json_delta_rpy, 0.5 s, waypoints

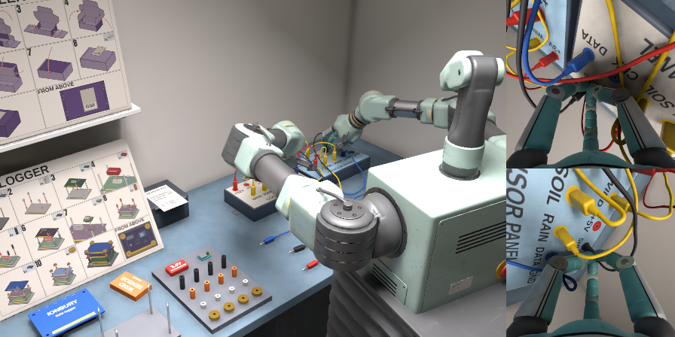R 769 -241 78, 62 17 -76, 75 16 64, 3, tips 0 -2 144, 8 9 148, -9 10 148. L 718 -32 59, 59 -25 -77, -73 22 -64, 0, tips 0 1 144, 10 -4 146, -10 -5 146. Base. Camera -603 701 910, 78 -38 -49, -44 -90 0

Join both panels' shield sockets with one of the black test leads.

{"right": {"position": {"x": -0.2, "y": 0.0, "z": -21.9}, "rotation": {"roll": -0.8, "pitch": 2.2, "yaw": 0.2}, "grip": 0.00, "thumb": {"thumb_x": 0.0, "thumb_y": 1.3, "thumb_z": -0.8}, "index": {"index_x": -9.2, "index_y": -9.5, "index_z": -5.3}, "middle": {"middle_x": 9.5, "middle_y": -9.4, "middle_z": -5.0}}, "left": {"position": {"x": 0.6, "y": -0.1, "z": -0.1}, "rotation": {"roll": 0.0, "pitch": 0.1, "yaw": -0.1}, "grip": 0.15, "thumb": {"thumb_x": 0.0, "thumb_y": 20.3, "thumb_z": 2.6}, "index": {"index_x": 6.0, "index_y": -5.0, "index_z": 0.9}, "middle": {"middle_x": -6.1, "middle_y": -3.7, "middle_z": 0.8}}, "base": {"forward": 0.0, "left": 0.1, "turn_left": 0.0}}
